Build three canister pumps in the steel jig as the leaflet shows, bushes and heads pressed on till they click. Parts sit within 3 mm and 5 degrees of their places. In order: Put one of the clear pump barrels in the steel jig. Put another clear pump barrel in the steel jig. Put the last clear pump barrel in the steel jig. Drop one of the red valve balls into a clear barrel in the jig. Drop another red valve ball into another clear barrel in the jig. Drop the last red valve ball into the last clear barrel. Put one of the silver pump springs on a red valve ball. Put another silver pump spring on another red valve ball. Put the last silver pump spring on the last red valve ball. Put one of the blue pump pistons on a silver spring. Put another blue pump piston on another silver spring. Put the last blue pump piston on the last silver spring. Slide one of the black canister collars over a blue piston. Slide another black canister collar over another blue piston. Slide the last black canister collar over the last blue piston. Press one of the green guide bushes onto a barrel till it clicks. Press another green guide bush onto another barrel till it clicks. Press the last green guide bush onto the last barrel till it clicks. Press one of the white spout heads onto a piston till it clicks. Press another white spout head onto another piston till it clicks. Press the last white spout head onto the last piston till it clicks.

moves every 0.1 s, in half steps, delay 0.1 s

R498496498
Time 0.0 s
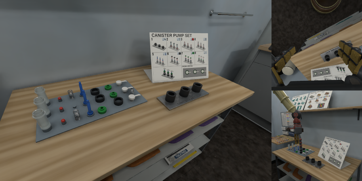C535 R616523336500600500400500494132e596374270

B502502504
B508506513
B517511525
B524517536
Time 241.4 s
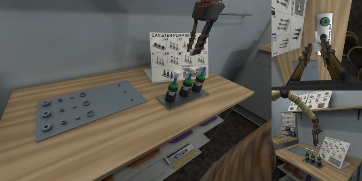C535 R573538394499600501550501413029e565397316

R566528494
R541558496
R517560496
R503542497
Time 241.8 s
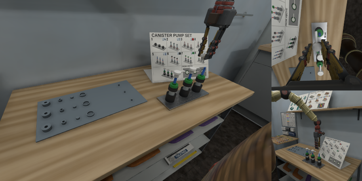C535 R584549394500600500549500413029e571404320

R498516499
R498502495502500501500
hold
hold
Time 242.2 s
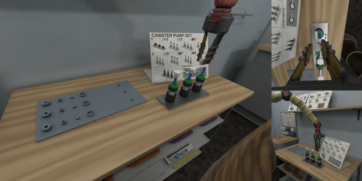C535 R584550394500600500549500413029e571405320

R498496499
hold
R496496498
R495496498
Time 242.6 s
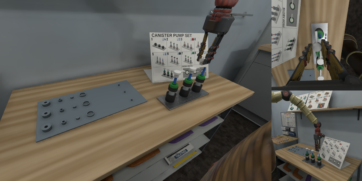C535 R584550394500600500549500413029e571405321

R495494498
hold
hold
hold
R510500498500502500500
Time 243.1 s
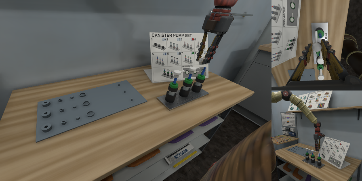C535 R583550394500600500549500413029e571405321

R521502496
R530510496
R532518497
R521524496
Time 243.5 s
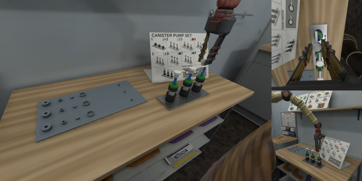C535 R588552394500600500549500413029e574408322

R507522499
R497518497
R494524493
R496526494
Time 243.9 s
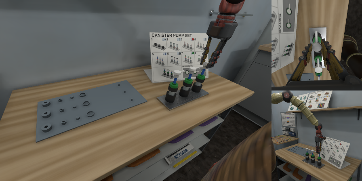C535 R590555395500600501549501413029e575410323

R497530492
R497528492
R497522492
R497514492
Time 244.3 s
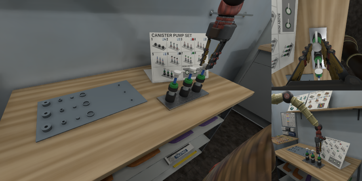C535 R590557395500600501549501413029e575411324

R496504494
R498492495
R498482495
R498474495
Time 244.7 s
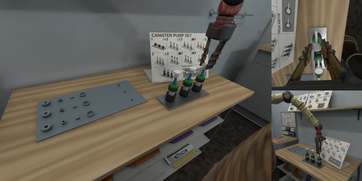C535 R590556395500600500549500413029e575410323

R497472492
R497482492
hold
R498496499
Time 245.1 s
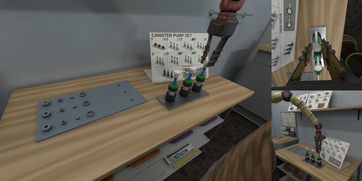C535 R590553394500600500549500413029e575408321

hold
hold
hold
R499502497
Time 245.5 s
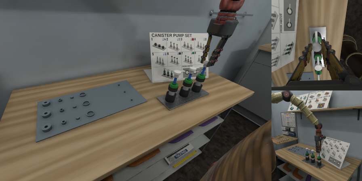C535 R590553394500600500549500413029e575408322

R499512497
R499518497
R499514497500500500516
R497508497
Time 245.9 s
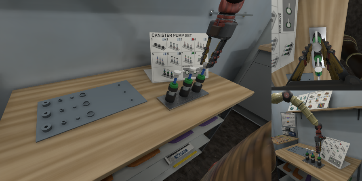C535 R590556394500600500549500413029e575410323

hold
R498498495
hold
hold
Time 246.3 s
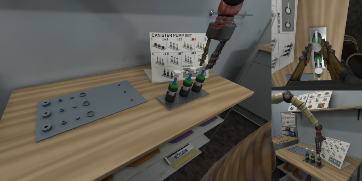C535 R590557394500600500549500413033e575410323

hold
hold
R499494497
R499486497
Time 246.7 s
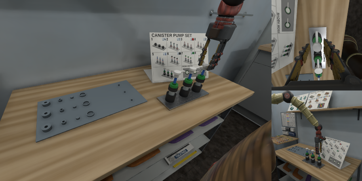C535 R590557394500600500549500413045e575410323

R499472497
R499448497
R503426499
R511410505
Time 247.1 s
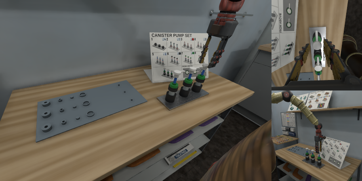C535 R590548395500600500549500413045e574404320

R519408506
R526416511
R531428514
R526450511
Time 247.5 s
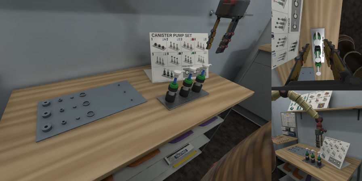C535 R595531397500600500549501413045e576397315

R515468506
R505482502
hold
hold
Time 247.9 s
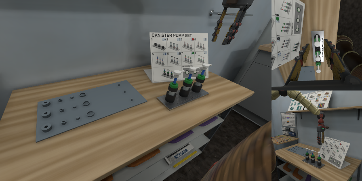C535 R598527399500600500549500413045e576396314

hold
hold
R500498496
R501498494
hold
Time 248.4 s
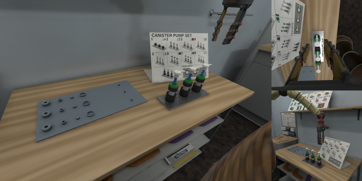C535 R598527398500600500549500413045e577396314

hold
hold
hold
hold
